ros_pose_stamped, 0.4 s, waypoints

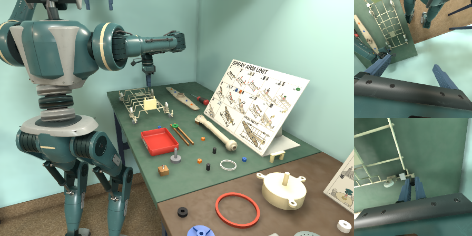R 496 -215 67, 1 0 -100, 84 54 0, 12. L 351 -27 493, 0 2 -100, -1 100 2, 110. Base. Camera -817 -623 466, 89 16 -42, 17 -98 0
right_pose: {position: {x: 0.4963, y: -0.2154, z: 0.0667}, orientation: {x: 0.478, y: 0.878, z: 0.001, w: 0.003}}
right_gripper: {position: 0.0119}
left_pose: {position: {x: 0.3510, y: -0.0267, z: 0.4929}, orientation: {x: 0.007, y: -1.000, z: -0.008, w: 0.002}}
left_gripper: {position: 0.1100}
base: {forward: 0.0000, left: 0.0000, turn_left: 0.000}

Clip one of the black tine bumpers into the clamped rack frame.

right_pose: {position: {x: 0.4962, y: -0.2151, z: 0.0558}, orientation: {x: 0.478, y: 0.878, z: 0.000, w: 0.004}}
right_gripper: {position: 0.0000}
